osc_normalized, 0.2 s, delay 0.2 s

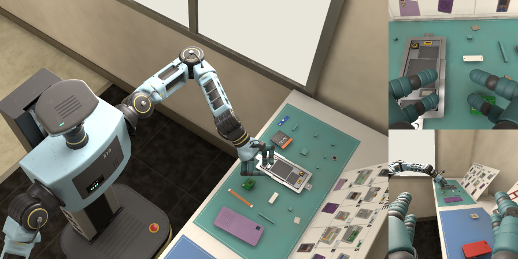R 392 -335 289, 27 96 -7, 96 -26 10, 112, tips 19 -66 131, 19 66 131, -19 66 131, -19 -66 131. L 529 348 57, 75 -2 -66, -4 -100 -1, 36, tips 19 27 111, 19 -26 111, -19 -26 111, -19 26 111. Base. Camera 763 -325 1290, -36 45 -82, 80 59 -3

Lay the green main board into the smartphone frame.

[0.000, 0.000, 0.000, 0.000, 0.000, 0.000, -1.00, 0.000, 0.000, 0.000, 0.000, 0.000, 0.000, 0.000, 0.000, 0.000, 0.000, 0.000, 0.000, -0.014, -0.069, -0.048, 0.008, 0.002, -0.007, 0.35, 0.000, 0.000, 0.000, 0.000, 0.000, 0.000, 0.000, 0.000, 0.000, 0.000, 0.000, 0.000, 0.000, 0.000, 0.000]
